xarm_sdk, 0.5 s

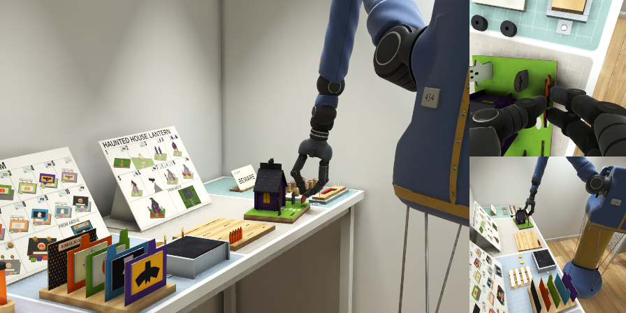R -3 -837 60, 14 -15 -98, -69 69 -21, 0, tips 0 -11 176, 15 11 178, -15 9 178. Base. Camera 1143 1126 551, -41 -90 -17, -91 41 0
arm.set_servo_cartesian([-2.8, -837.1, 59.9, -167.9, -0.4, -134.9])
arm.set_gripper_position(0)
arm.move_thumb(0.0, -11.3, 176.3)
arm.move_index(15.2, 10.5, 177.6)
arm.move_middle(-15.2, 8.9, 178.2)
base.move(0.0, 0.0, 0.0)

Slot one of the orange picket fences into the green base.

arm.set_servo_cartesian([-1.0, -839.2, 48.4, -167.8, -0.8, -132.4])
arm.move_thumb(0.0, -3.6, 172.9)
arm.move_index(15.2, 5.0, 175.9)
arm.move_middle(-15.2, 2.2, 175.5)
base.move(0.1, 0.0, 0.0)
